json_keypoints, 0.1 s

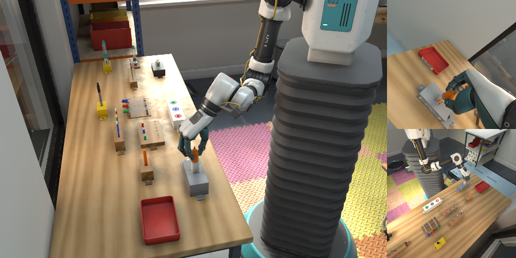R 415 -363 124, 1 0 -100, 76 -65 0, 13, tips 16 31 124, 24 59 126, 6 59 125, -10 41 57, -21 40 52. Base. Camera 1201 -44 804, -76 -31 -57, -37 93 -1
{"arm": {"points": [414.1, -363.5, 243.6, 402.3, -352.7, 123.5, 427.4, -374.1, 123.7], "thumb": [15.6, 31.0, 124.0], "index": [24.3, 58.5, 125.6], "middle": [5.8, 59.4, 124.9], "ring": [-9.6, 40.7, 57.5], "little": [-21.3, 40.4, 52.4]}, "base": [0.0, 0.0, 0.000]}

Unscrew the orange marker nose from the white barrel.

{"arm": {"points": [413.9, -364.9, 245.3, 404.7, -361.9, 125.2, 424.3, -366.1, 125.3], "thumb": [16.7, 50.5, 117.3], "index": [22.0, 48.1, 121.7], "middle": [5.5, 51.2, 121.4], "ring": [-10.6, 41.6, 56.7], "little": [-21.3, 41.4, 51.5]}}
